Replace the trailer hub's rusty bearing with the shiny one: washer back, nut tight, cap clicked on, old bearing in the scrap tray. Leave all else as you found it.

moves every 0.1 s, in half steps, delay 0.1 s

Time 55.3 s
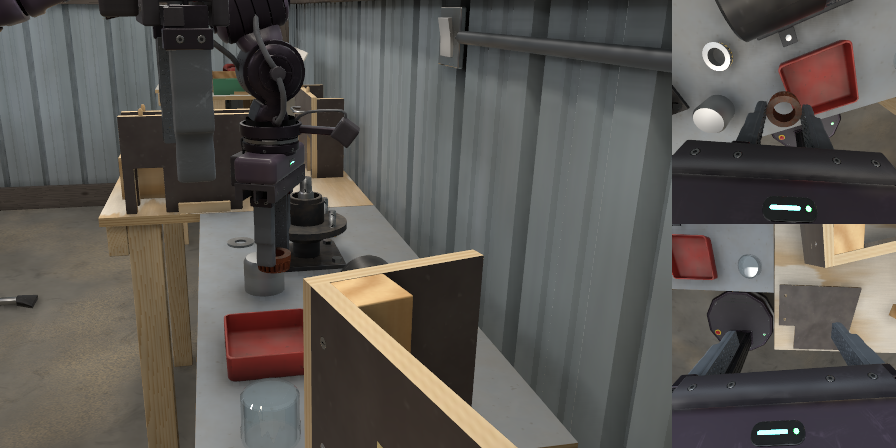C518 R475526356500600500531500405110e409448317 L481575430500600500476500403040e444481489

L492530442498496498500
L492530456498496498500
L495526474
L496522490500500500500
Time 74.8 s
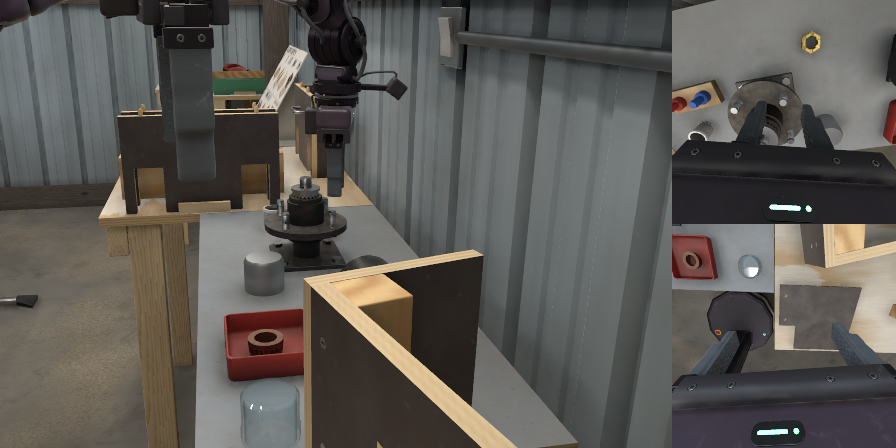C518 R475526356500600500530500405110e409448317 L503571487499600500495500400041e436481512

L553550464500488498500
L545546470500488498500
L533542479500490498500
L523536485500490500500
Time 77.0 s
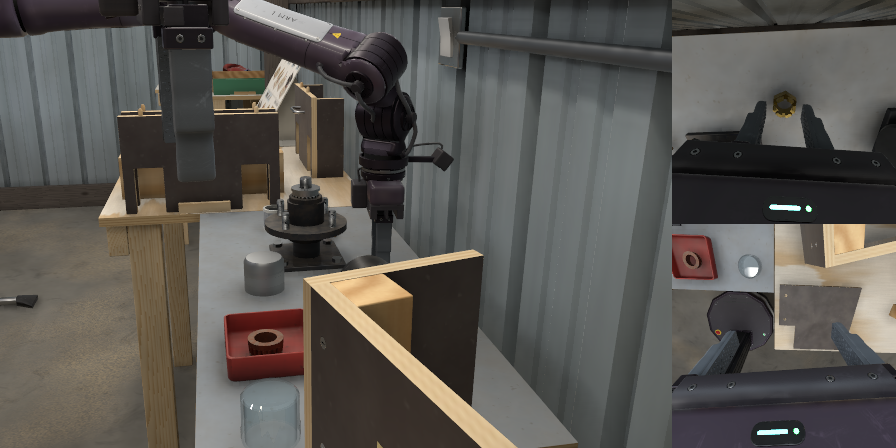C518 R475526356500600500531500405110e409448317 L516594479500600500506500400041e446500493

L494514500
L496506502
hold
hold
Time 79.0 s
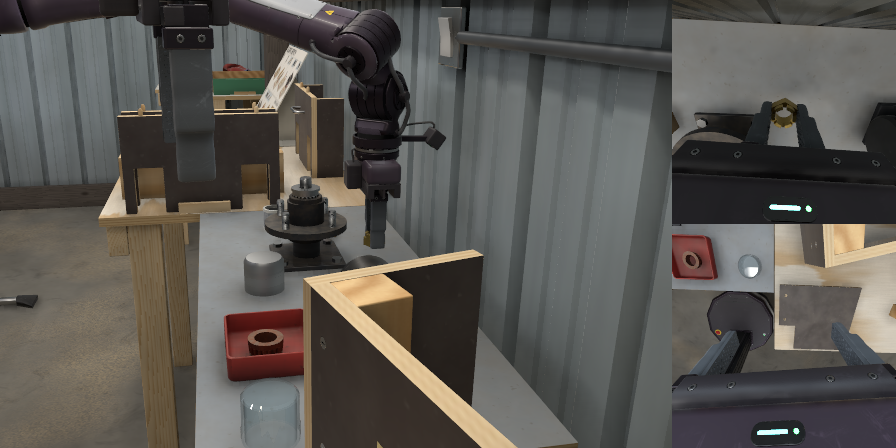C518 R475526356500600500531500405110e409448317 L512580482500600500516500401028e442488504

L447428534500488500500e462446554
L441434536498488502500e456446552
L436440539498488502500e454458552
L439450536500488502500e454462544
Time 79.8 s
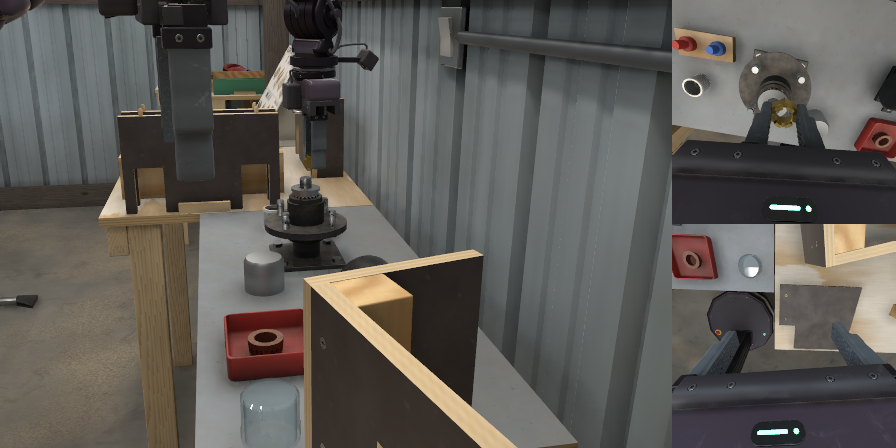C518 R474525356500600500530500405110e409448317 L490559496500600500533500406028e422473526

L490514506
L496510502
hold
hold
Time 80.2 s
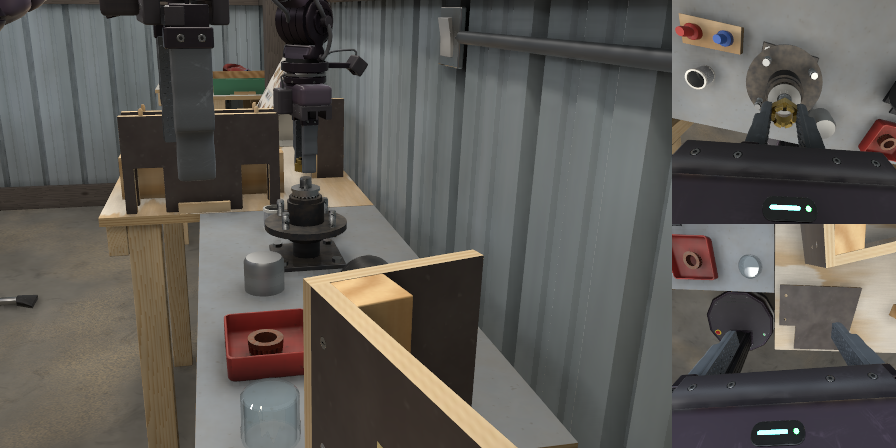C518 R475526356500600500531500405110e409448317 L488561498499600500535500407028e422474527

hold
hold
hold
L500498498
hold
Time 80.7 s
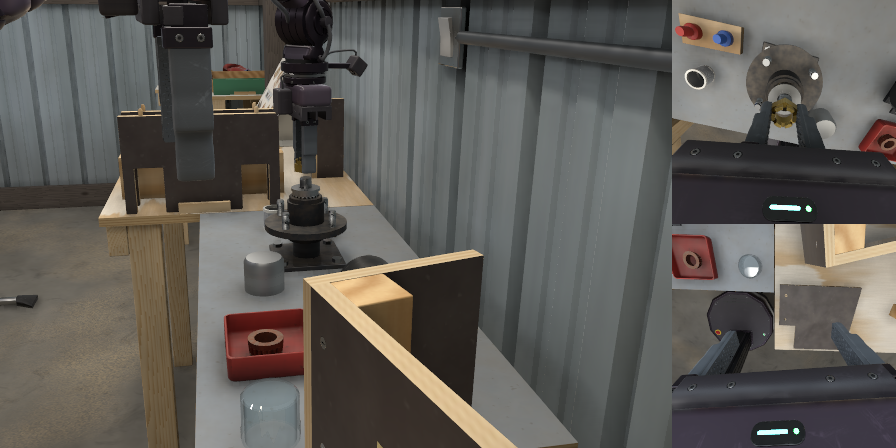C518 R475525356500600500531500405110e409448317 L488561497500600500535500406028e422474527

hold
hold
L496500500
L498504502
L498506502
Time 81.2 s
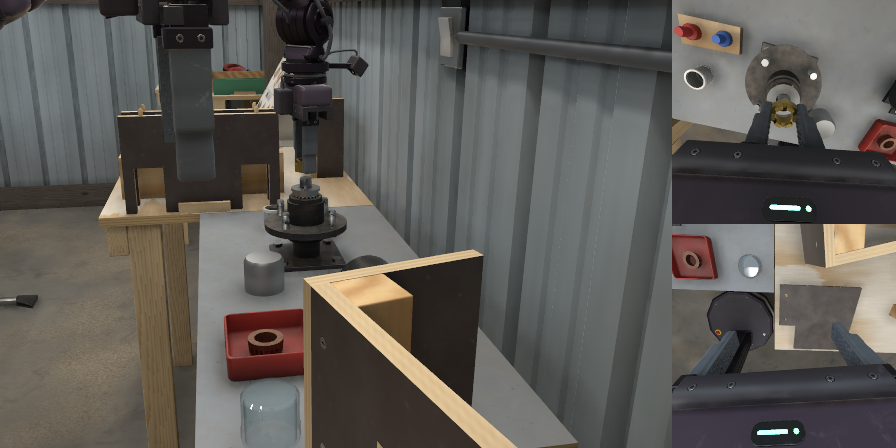C518 R475525356500600500531500405110e409448317 L488561497500600500535500406028e422474527

L498508500
L498508500
L496508500
L496508500
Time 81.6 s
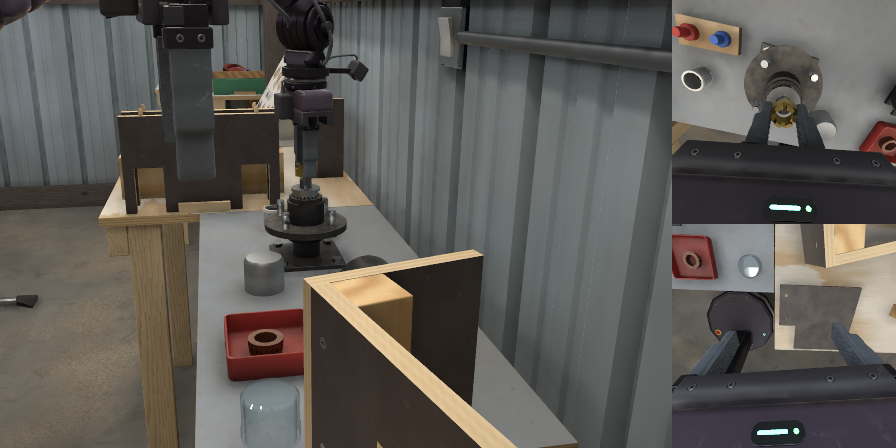C518 R475525356500600500531500405110e409448317 L488563497500600500535500406028e422475527

L498508500
L498508500
L498506500
L498504500
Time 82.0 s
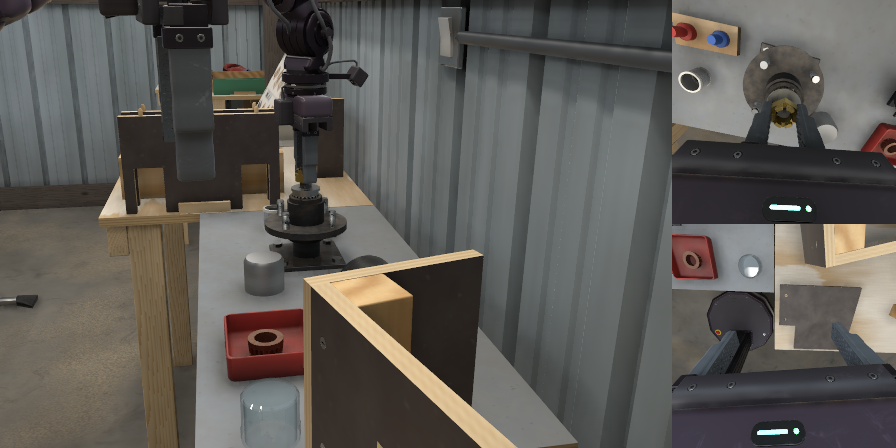C518 R475525356500600500531500405110e409448317 L488566497500600500535500406028e423476527

hold
hold
L496498500500546498500
L496498500500594498500e502482488
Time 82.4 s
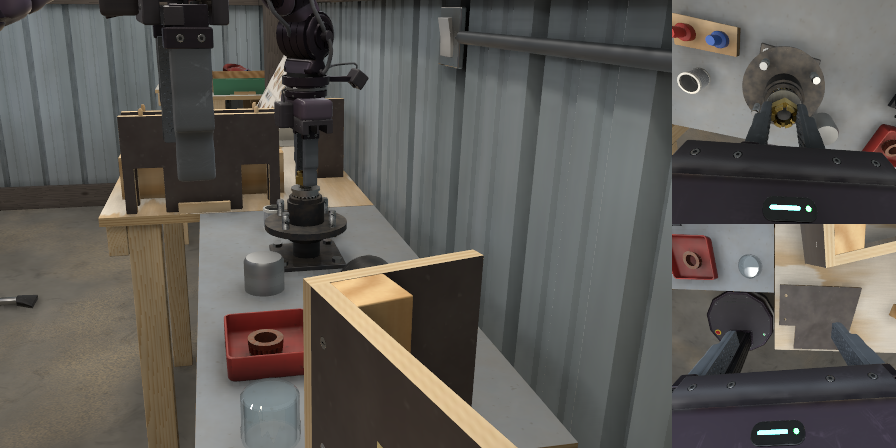C518 R475525356500600500531500405110e409448317 L488566497500600500531500405028e423476527

L496498500500610500500
L496498500500610500500
L496498500500608500500
L496498500500608500500
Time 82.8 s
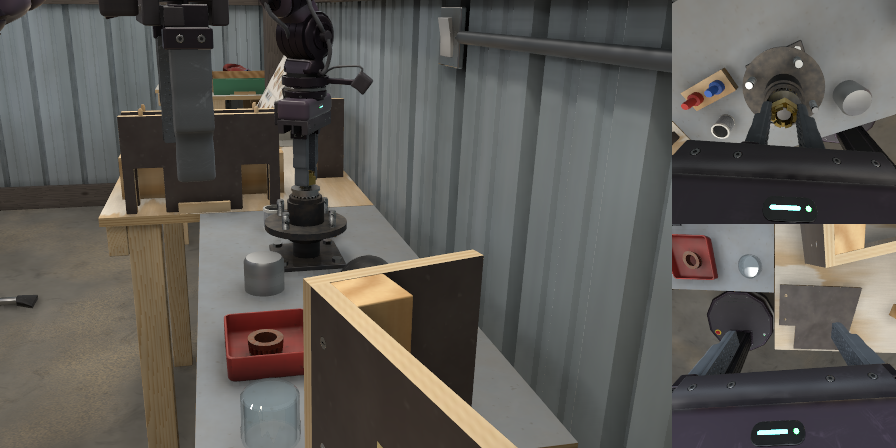C518 R475526356500600500531500405110e409448317 L488566497500600500451500413028e422471525

L496498500498608500500e504504500
L496498500498608500500
L496498502500608500500e506506498
L498498502500610500500
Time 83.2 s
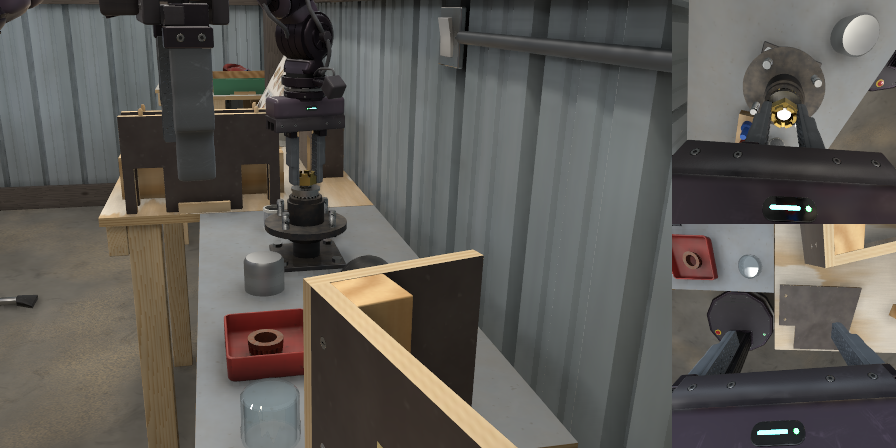C518 R475525356500600500530500405110e409448317 L488566497500600500403500477028e422471525

L498498502498610500500e506506498
L498498502500608500500
L498498502500608500500e506506498
L498498502500610500500
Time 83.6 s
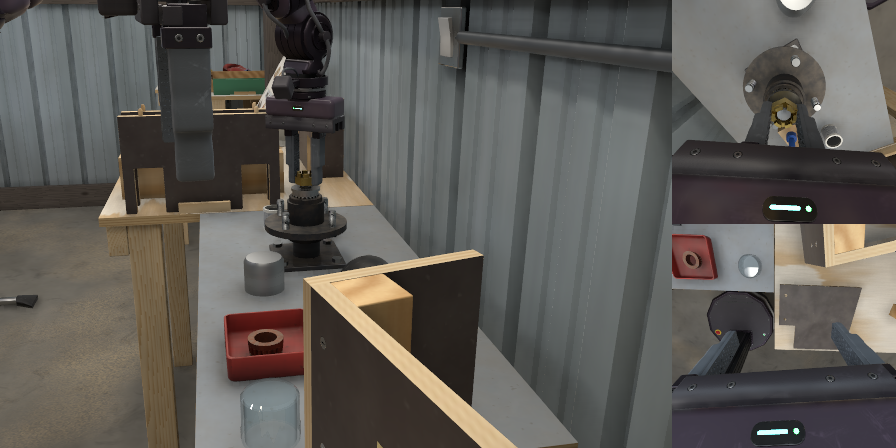C518 R475525356500600500531500405110e409448317 L488566497500600500418500557028e422472525

L498498502500610500500e506504496
L498498500500608500500
L498498500500608500500e506504496
L498498500500610500500
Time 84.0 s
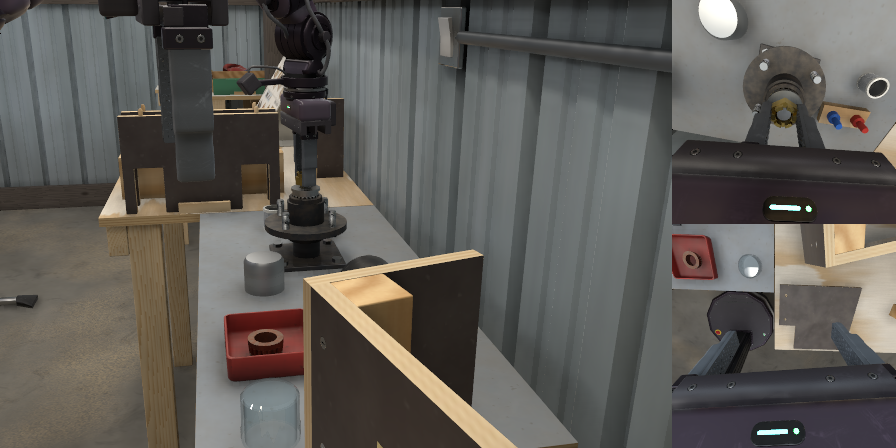C518 R475525356500600500531500405110e409448317 L488566497500600500487500599028e422472525

L498498500500610500500e506502496
L498498500500610500500
L498498500500608500500e506502496
L498498500500608500500e506506498
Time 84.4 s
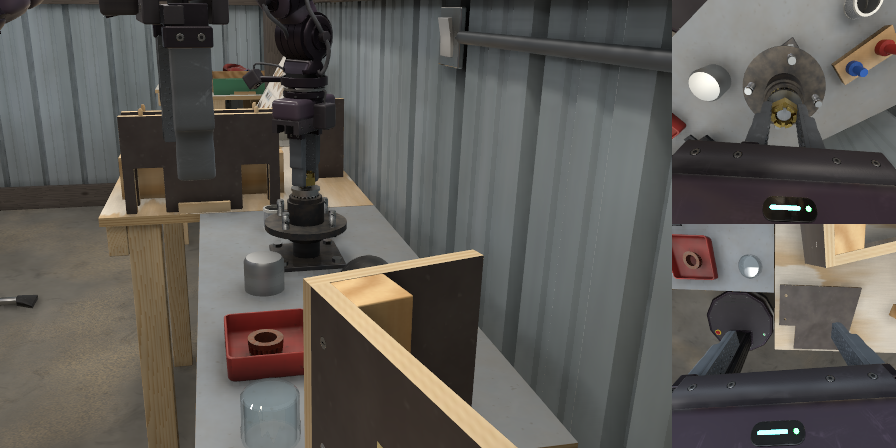C518 R475525356500600500531500405110e409448317 L488566497500600500565500576028e422471525

L498498500500610500500e506506498
L498498500500610500500
L498498500500608500500e506502496
L498500500500604500511
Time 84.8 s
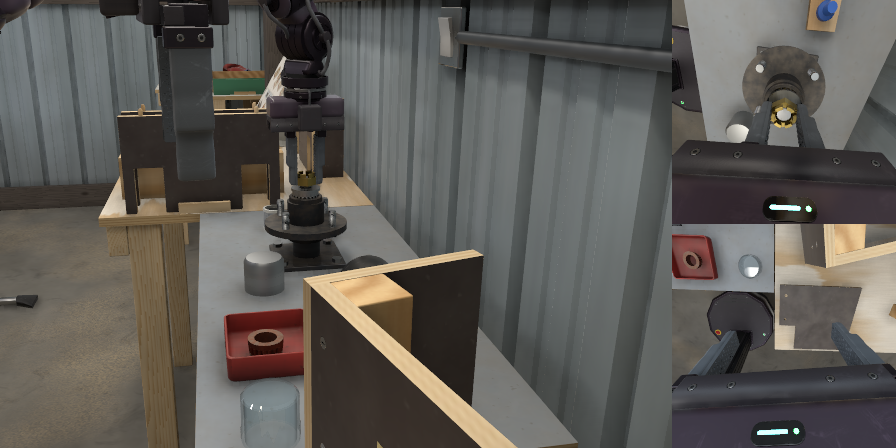C518 R475525356500600500531500405110e409448317 L488566497500600500600500504028e422472525

L498500500500576500500
L498500500500542500500
L498498500500518500500
L498498500
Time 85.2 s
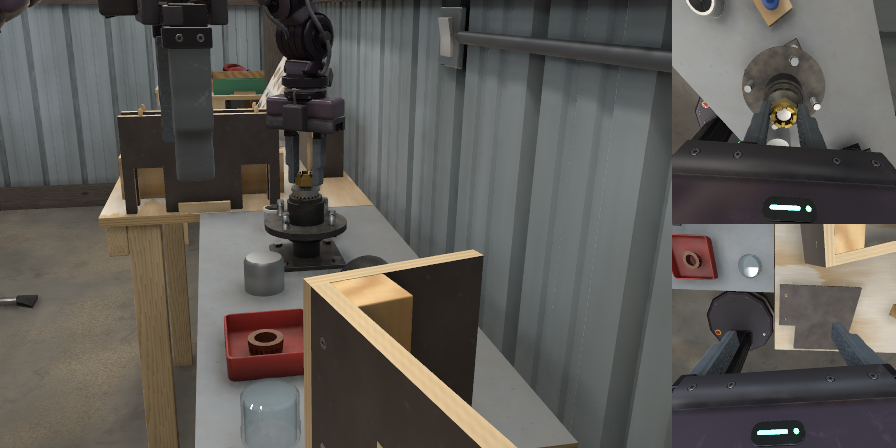C518 R475526356500600500530500405110e409448317 L488567497500600500590500456039e423470524

hold
hold
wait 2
L498498500500454500500
L498498500500408500500
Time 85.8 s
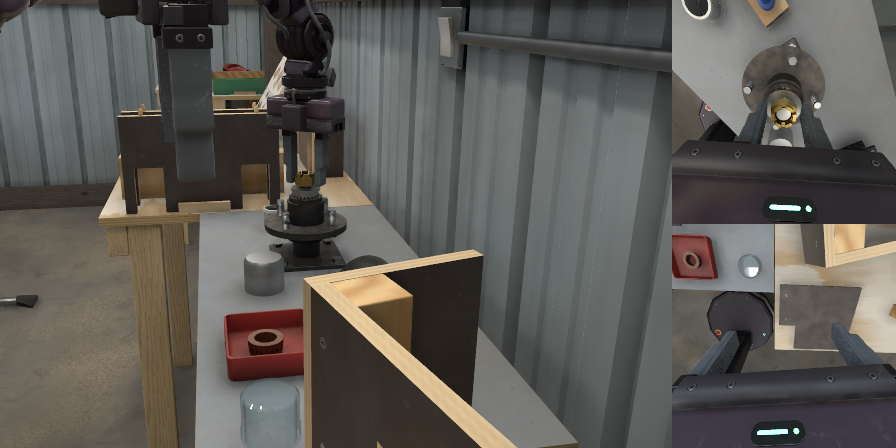C518 R475525356500600500531500405110e409448317 L488566497500600500592500460039e423471524

L496500502500392500500
L496500502500390500500
L498500500500390500500
L498498500500392500500
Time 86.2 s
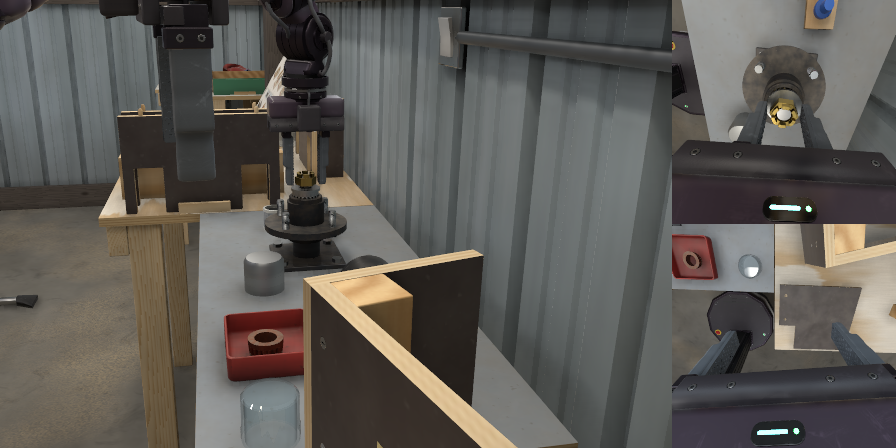C518 R475525356500600500531500405110e409448317 L488566497500600500592500540039e423476527

L498498500500392500500e504510500
L498500500502390500500e504498494
L498498500502390500500
L496498500500392500500e504498496
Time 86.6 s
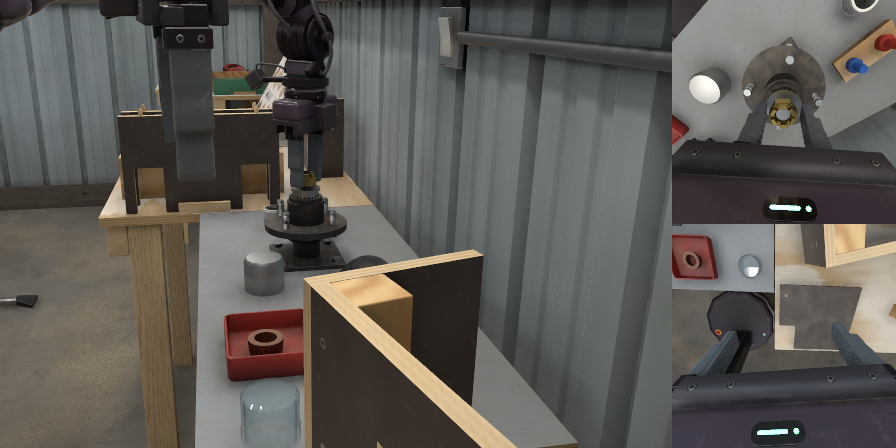C518 R475525356500600500531500405110e409448317 L488566497500600500532500595039e423478528

L496500500500392500500
L498498500500392498500e504500496
L498500500500390500500e504498496
L498498500500390500500
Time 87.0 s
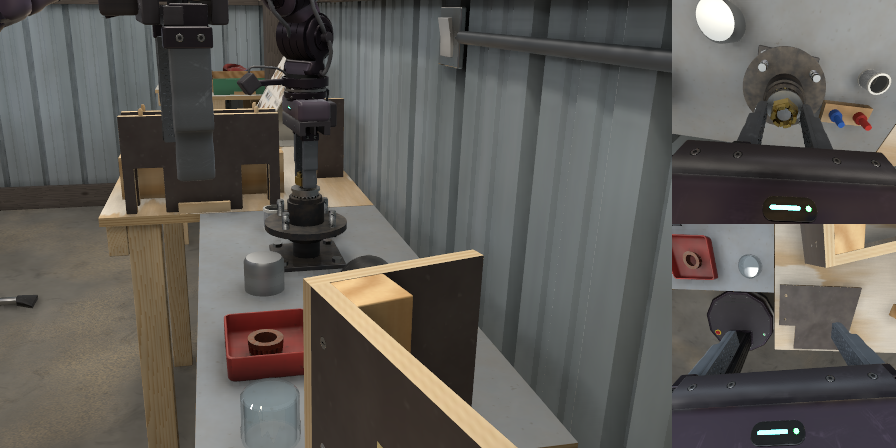C518 R475526356500600500531500405110e409448317 L488567497500600500452500588039e423477528

L498498500500392500500e504500496
L496500500500392500500
L496498500500390500500e504496494
L496500502500390500500
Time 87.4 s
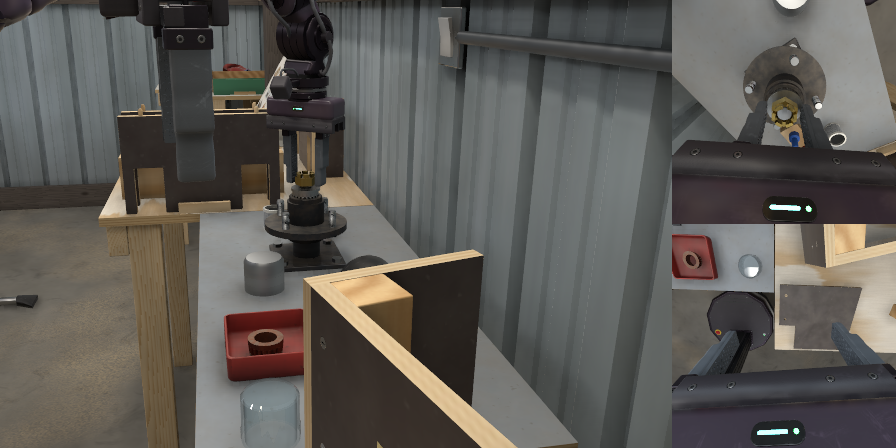C518 R475526356500600500531500405110e409448317 L488567497500600500403500523039e423478528

L498498500500392500500e506502496
L498500500500390500500e506498494
L498498500500390500500
L498498500500392500500e504500496
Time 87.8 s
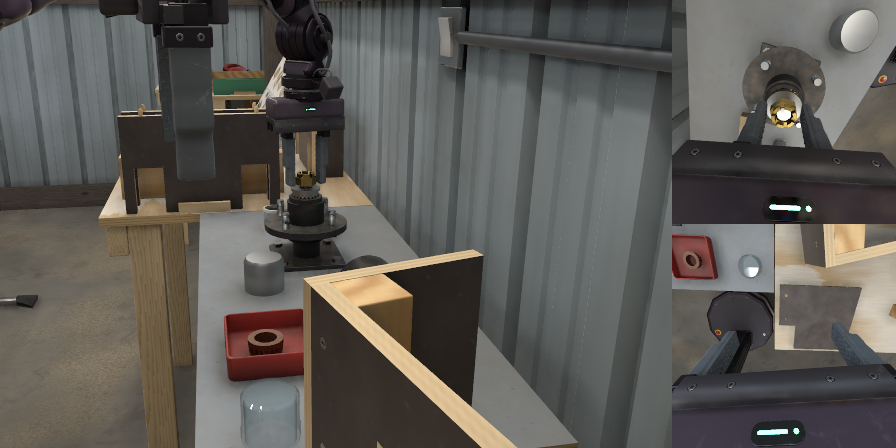C518 R475525356500600500531500405110e409448317 L488567497500600500418500443039e423478528

L498498502500392500500
L498498500500394500477e504496494
L496500500500404500500
L498498500500424500500e504504498
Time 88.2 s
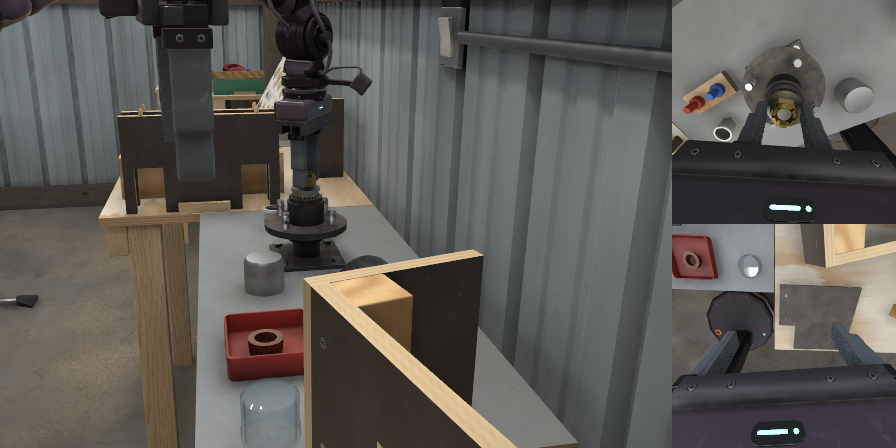C518 R475526356500600500531500405110e409448317 L488567497500600500484500401039e423478528

L498500500500456500500
L498500500500484500500
hold
hold
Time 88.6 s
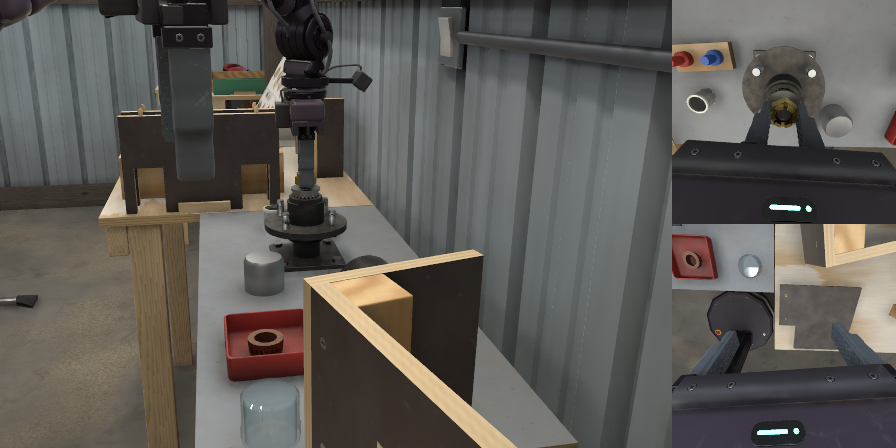C518 R475525356500600500531500405110e409448317 L488566497500600500513500401028e423478528

hold
hold
L498500500500548500500
L498500500500594500500
L496500500500608500500e502480488
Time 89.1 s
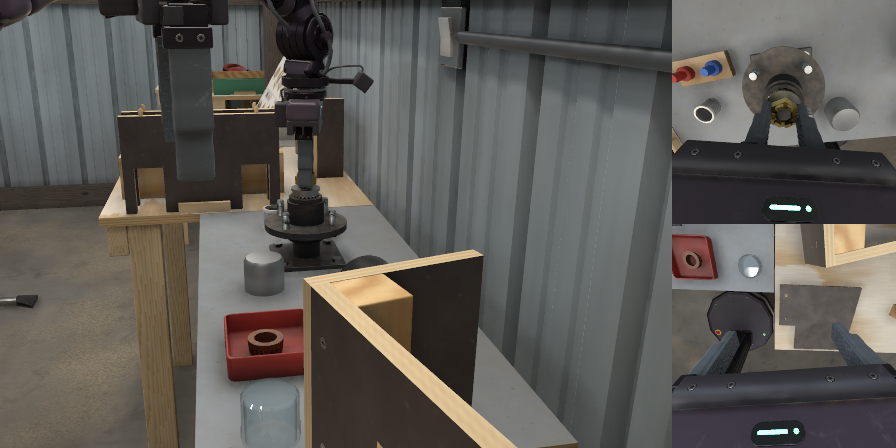C518 R475525356500600500531500405110e409448317 L488566497500600500477500403028e423477527

L496500500500608500500
L496500500500608500500
L498500500500608500500e503480484
L498500500500608500500e504490490
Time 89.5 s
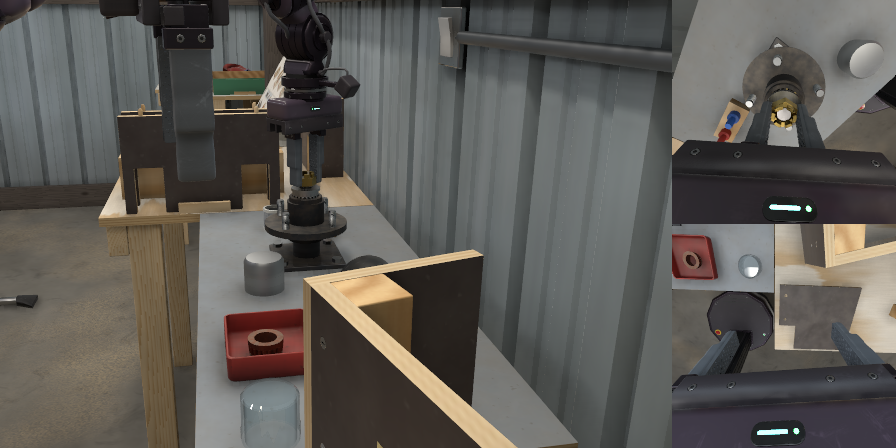C518 R475526356500600500531500405110e409448317 L488566497500600500413500451028e423472525

L498500500500610500500
L498500502500610500500e504502498
L498500502500610500500
L498500502500608500500e504504498
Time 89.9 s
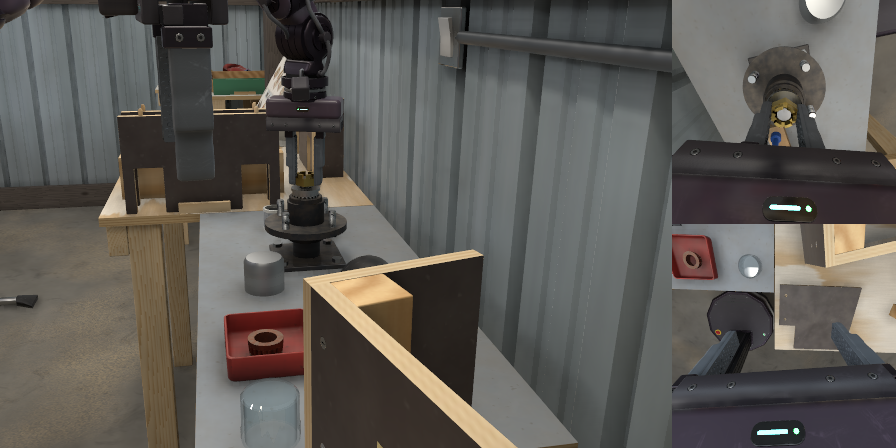C518 R475525356500600500530500405110e409448317 L488567497500600500405500532028e423471525

L498500500500608500500
L498500500500608500500e506504498
L498500500500610500500
L498500500500610500500e504504498
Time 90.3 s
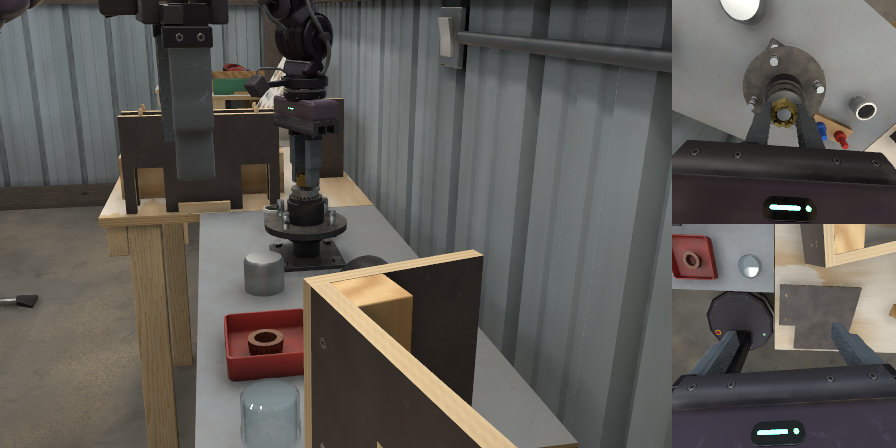C518 R475525356500600500531500405110e409448317 L488567497500600500459500591028e423471525

L498500500500610500500e504506498
L498500500500608500500e504506500
L498500500500608500500
L498500500500610500500e506506498
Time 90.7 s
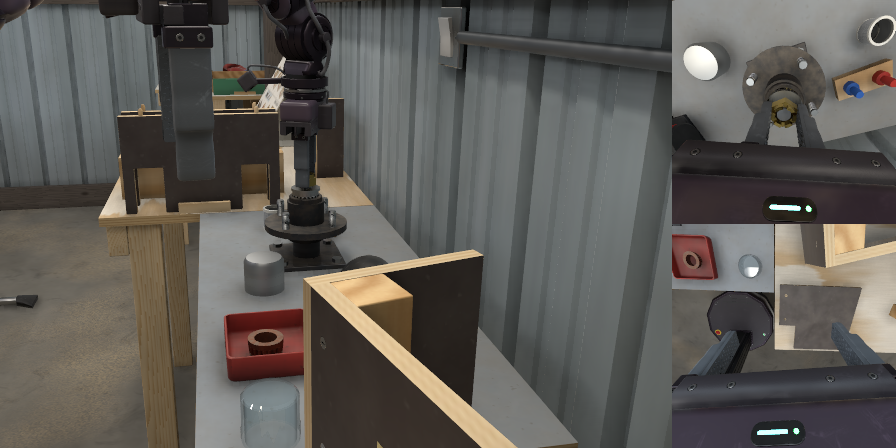C518 R475525356500600500531500405110e409448317 L488567497500600500540500592028e423471525

L498500500500610500500
L498500500500610500500e504504498
L498500500500610500500
L498500500500608500500e504504498
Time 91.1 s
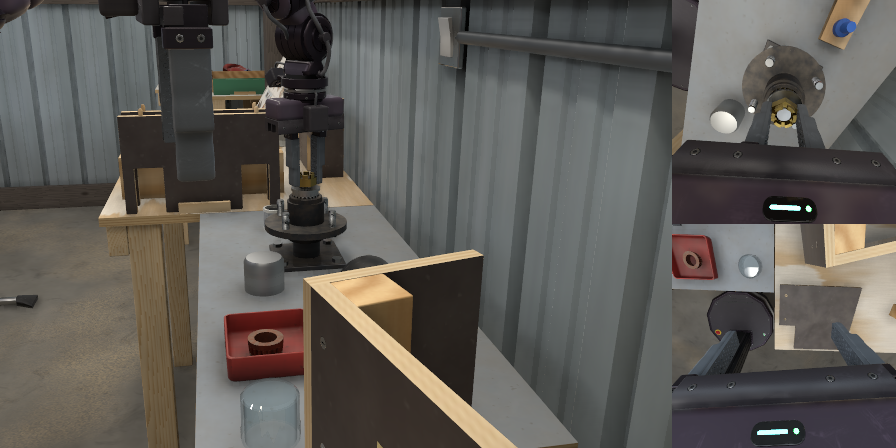C518 R475525356500600500531500405110e409448317 L488567497500600500595500531028e423472525

L498500500500606500511
L498500500500592500500
L498500500500574500500
L498500500500542500500
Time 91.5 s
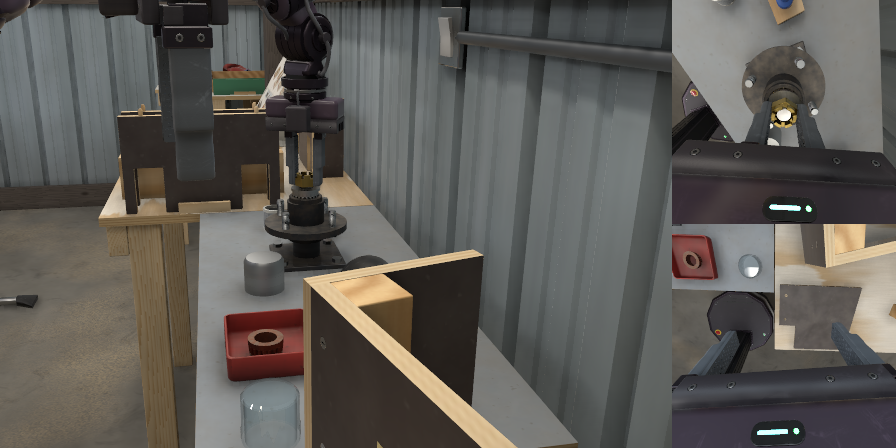C518 R475525356500600500530500405110e409448317 L488567497500600500593500463039e423470524

L498498500500514500500
hold
hold
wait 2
L498498500500454500500
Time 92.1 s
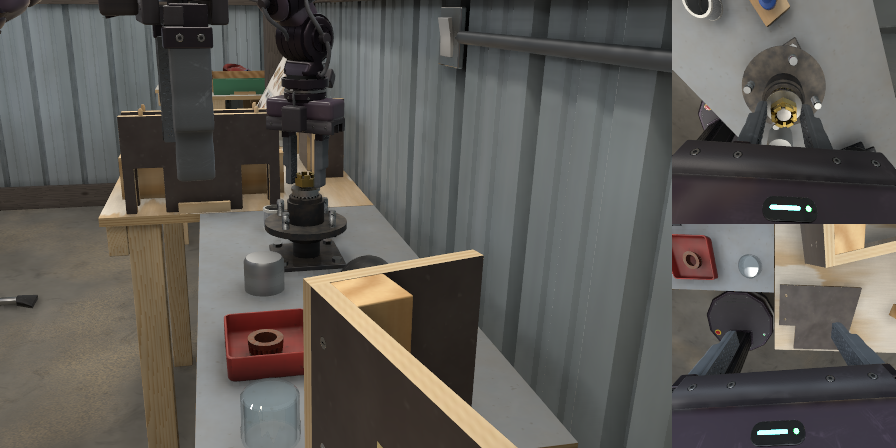C518 R475525356500600500531500405110e409448317 L488567497500600500590500457039e423470524

L498498500500408500500
L498500502500392500500
L496500502500390500500
L496498500500390500500
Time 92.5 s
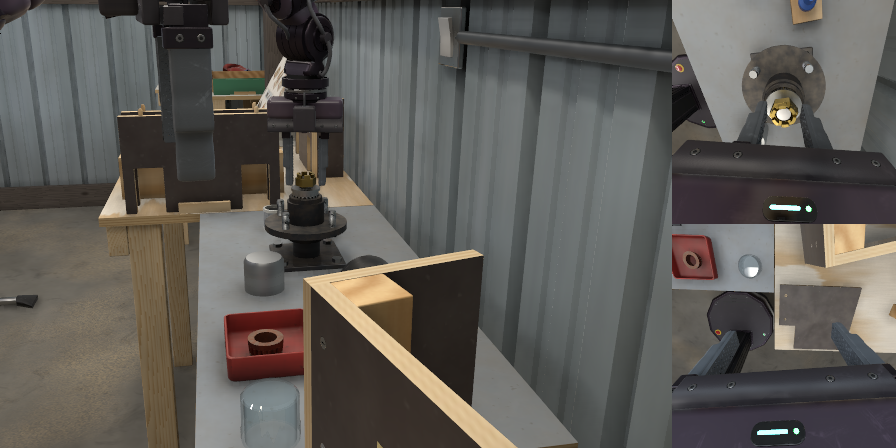C518 R475525356500600500531500405110e409448317 L488567497500600500598500521039e423475526

L498498500500392500500e506518504
L498500500502392500500
L498498500502390500500e504506498
L498498500500390500500e504500496
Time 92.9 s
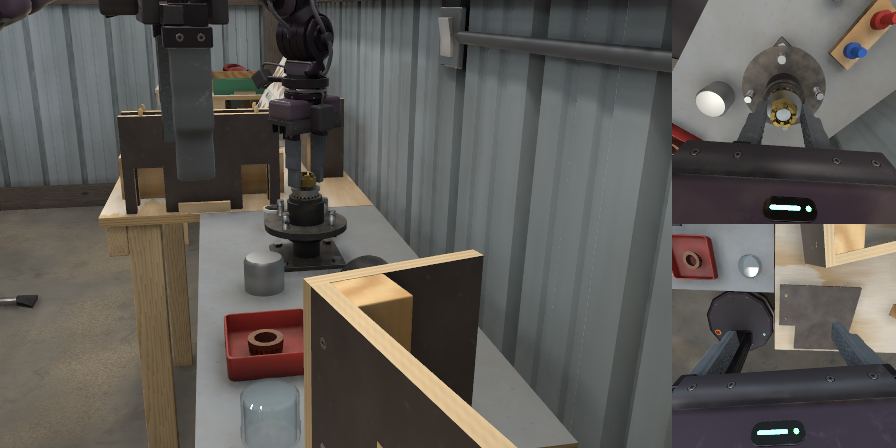C518 R475525356500600500531500405110e409448317 L488567497500600500550500587039e423478528

L498498500500392498500e504502498
L496500500500392500500e502500498
L496500500500390500500
L498498500500390500500e504500496
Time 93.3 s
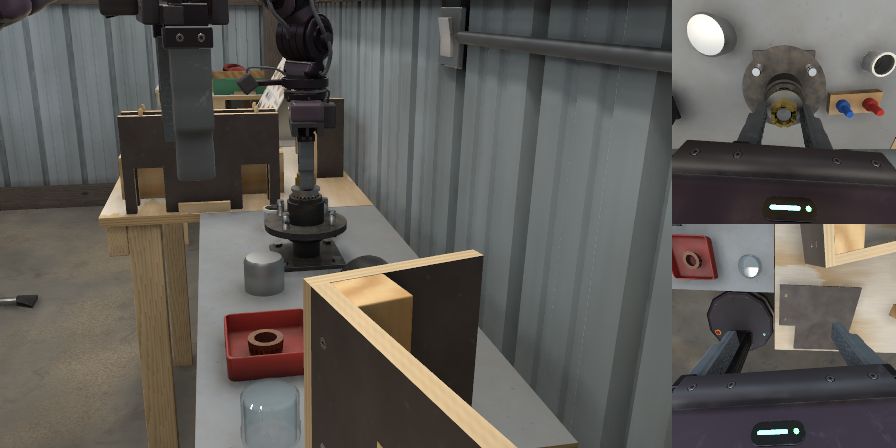C518 R475526356500600500531500405110e409448317 L488567497500600500470500595039e423478528

L498498500500390500500
L498498500500392500500e504498496
L496500500500392500500e504496494
L498498500500392500500
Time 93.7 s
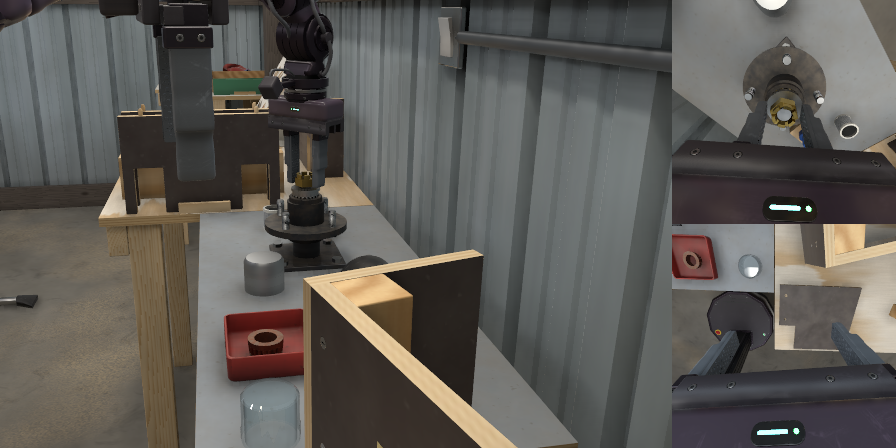C518 R475525356500600500531500405110e409448317 L488567497500600500409500541039e423477528

L498498500500390500500e506502496
L498500502500390500500
L498498500500392500500e504496494
L496500500500390500500
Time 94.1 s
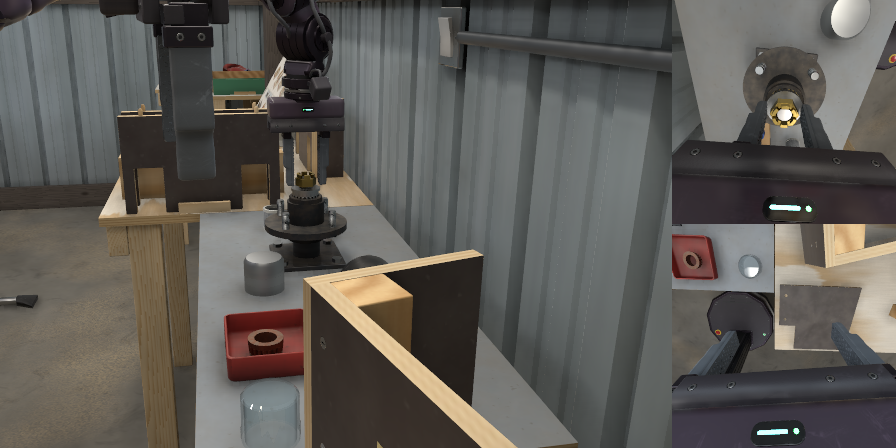C518 R475525356500600500530500405110e409448317 L488567497500600500408500460039e423478528

L496498500500390500500e504500496
L496500500500390500500e506498494
L498498500500392500477e506502496
L498498500500396500500e506502496
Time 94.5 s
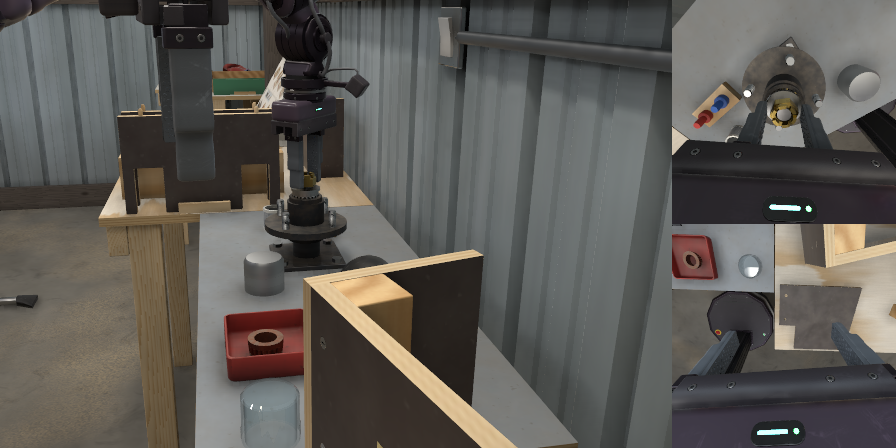C518 R475525356500600500531500405110e409448317 L488567497500600500468500405039e423478528

L498498502500406500500e504504498
L498498500500442500500
hold
hold
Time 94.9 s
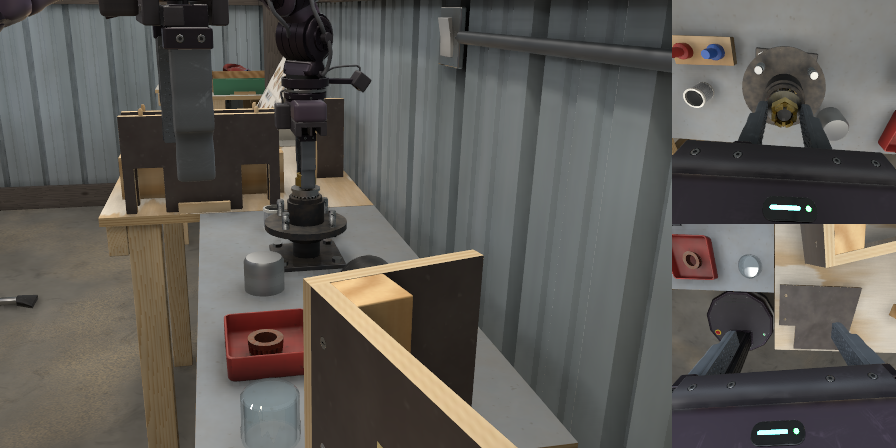C518 R475526356500600500531500405110e409448317 L488567497500600500523500403028e423479528

hold
hold
hold
L498500500500546500500
L498500500500592500500e502482490
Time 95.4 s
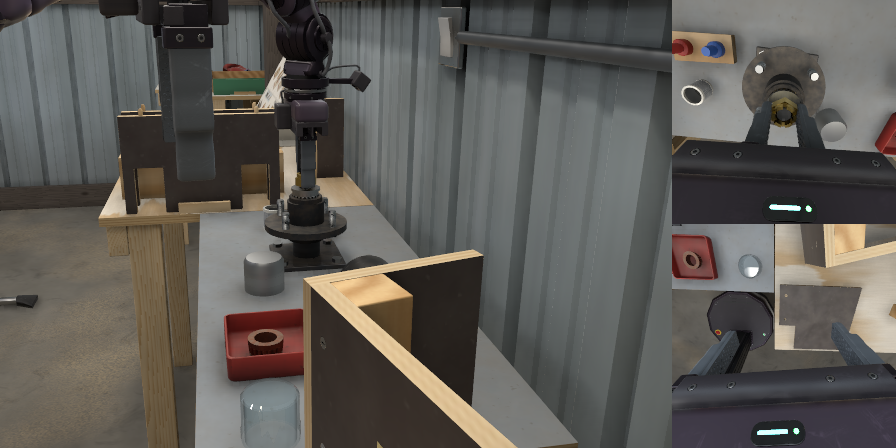C518 R475525356500600500531500405110e409448317 L488567497500600500509500400028e423478528

L498500500500608500500
L498500500500608500500
L498500500500608500500e501480486
L498500500500610500500
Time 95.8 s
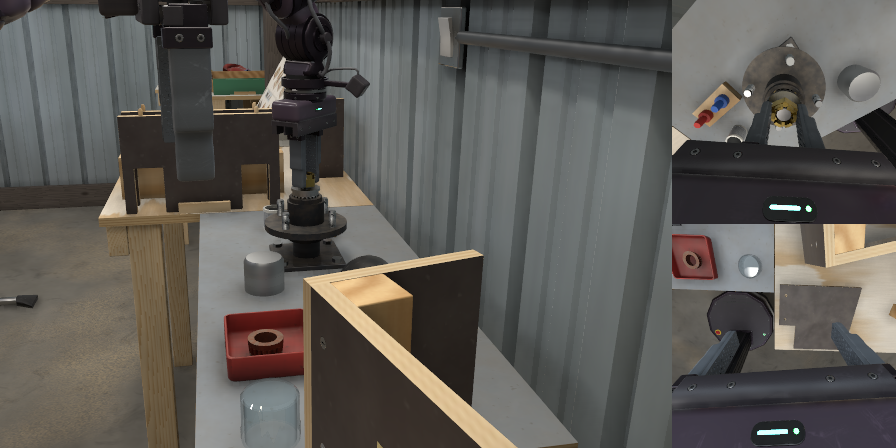C518 R475526356500600500531500405110e409448317 L488567497500600500433500426028e423473526

L498500500500610500500e504496494
L498500500500608500500
L498500500500608500500e504502498
L498500500500610500500
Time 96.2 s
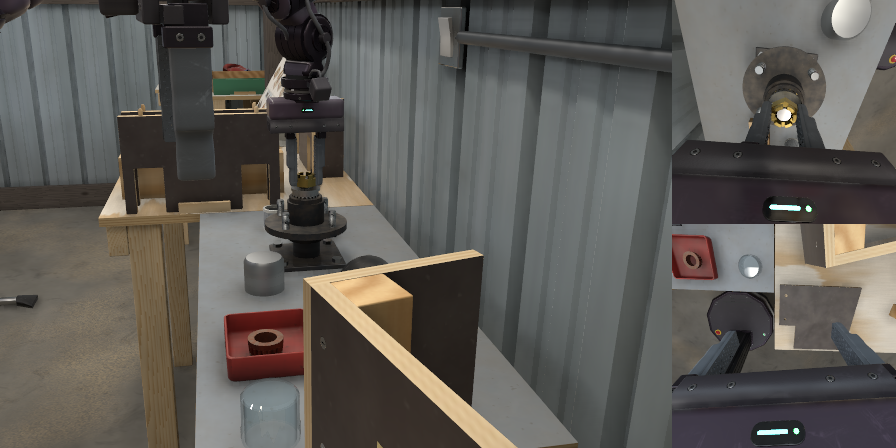C518 R475525356500600500531500405110e409448317 L488567497500600500400500500028e423472525

L498500500500610500500e504504498
L498500500500610500500
L498500500500608500500e504504498
L498500500500608500500
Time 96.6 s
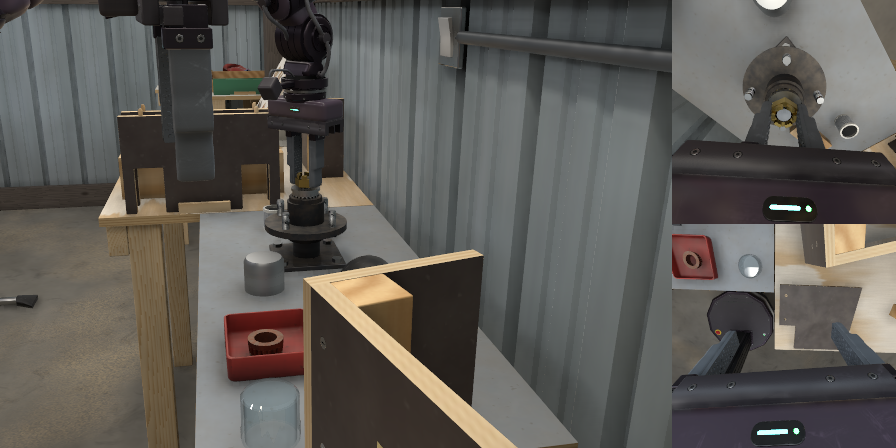C518 R475525356500600500531500405110e409448317 L488567497500600500433500574028e423472525

L498500500500608500500e506504496
L498500500500610500500
L498500500500610500500e506506498
L498500500500608500500
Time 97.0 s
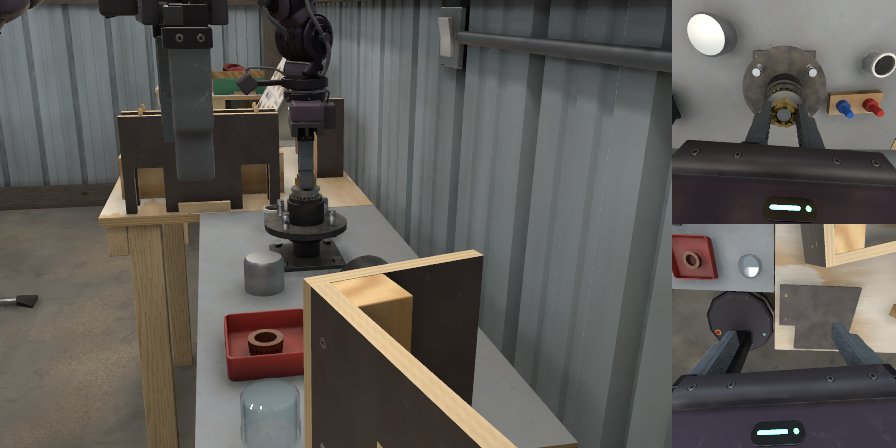C518 R475525356500600500531500405110e409448317 L488567497500600500510500599028e422472525

L498500500500608500500e506504498
L498500500500610500500
L498500500500610500500e504504498
L498500500500608500500
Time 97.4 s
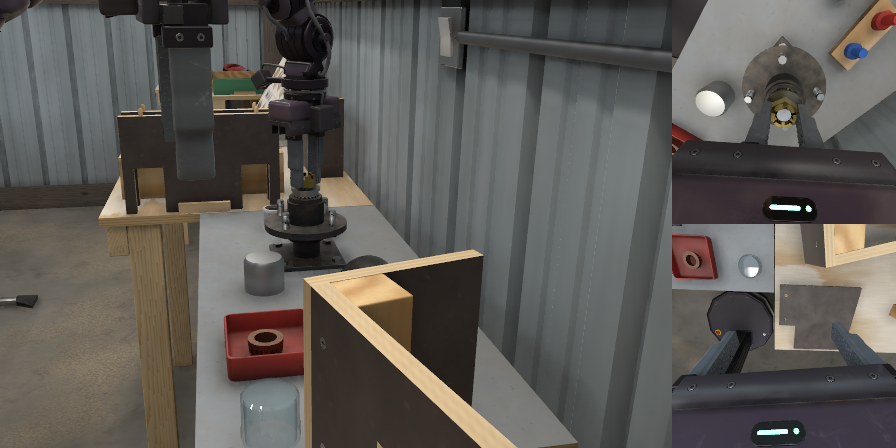C518 R475526356500600500531500405110e409448317 L488567497500600500581500559028e423472525

L498500500500608500500e504504498
L498500500500608500511
L498500500500604500500
L498500500500594500500
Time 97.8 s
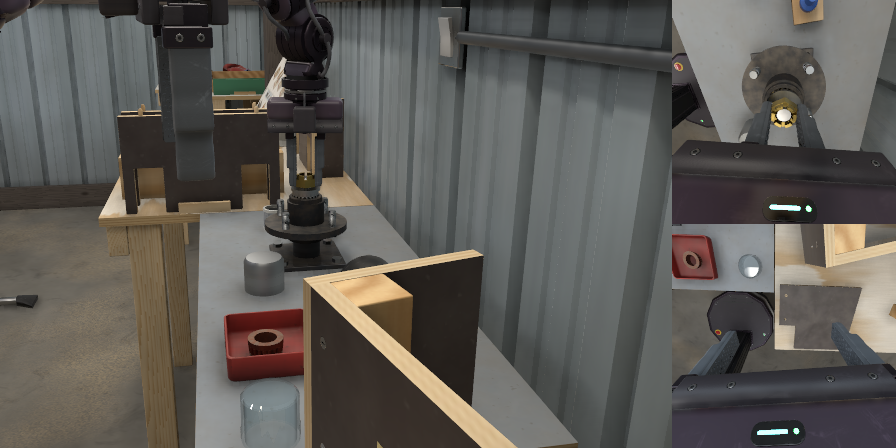C518 R475525356500600500531500405110e409448317 L488567497500600500598500482028e423470524

L498500500500558500500
hold
L496498502500502500500
hold
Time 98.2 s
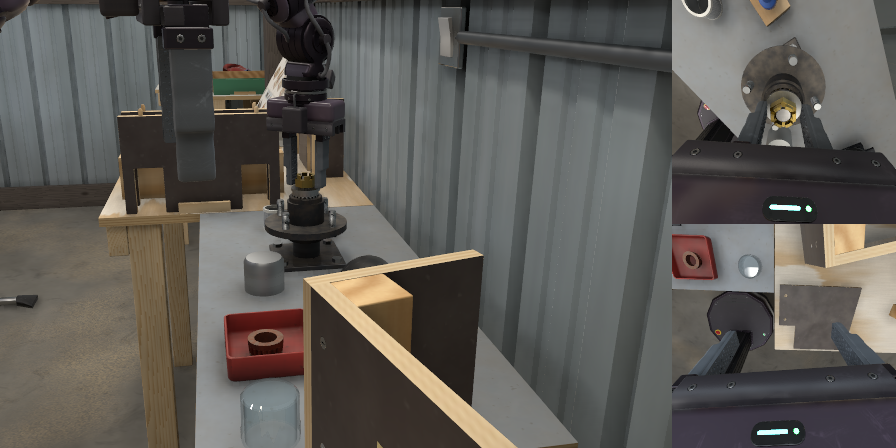C518 R475526356500600500530500405110e409448317 L488567497500600500590500457039e423469523

hold
hold
L498498500500454498500
L498500500500408498500
L498500500500392500500
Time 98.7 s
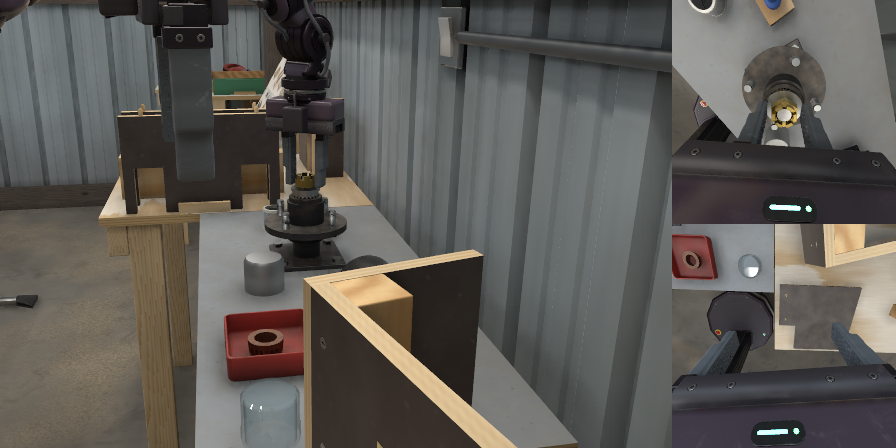C518 R475525356500600500531500405110e409448317 L488567497500600500598500480039e422471525

L498498500500390500500
L498498500500390500500
L498500500500392500500
L498500500500392500500e506516502
